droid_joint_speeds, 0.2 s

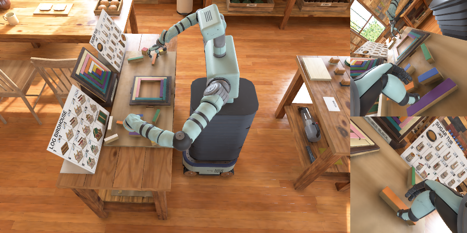R joints 17 87 -25 118 64 -59 70, 461 -397 855, 0 0 -100, 100 -9 0, 34, tips 13 16 105, 18 62 105, 4 62 105. L joints 61 73 -58 94 136 -69 -43, 496 256 878, 0 0 -100, -12 99 0, 35, tips 13 -16 104, 18 -63 105, 3 -63 105. Torso joints 219. Base. Camera 256 1052 2048, 2 -60 -80, -100 -3 -1

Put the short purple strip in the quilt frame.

[-0.01, 0.01, 0.00, 0.00, 0.00, 0.00, 0.00, 0.58, 0.000, 0.000, 0.000, 0.000, 0.000, 0.000, 0.000, 0.000, 0.000, -0.06, -0.16, 0.07, -0.54, 0.36, -0.55, -0.63, 0.57, 0.000, 0.000, 0.000, 0.000, 0.000, 0.000, 0.000, 0.000, 0.000, 0.000, 0.000, 0.000, 0.00]
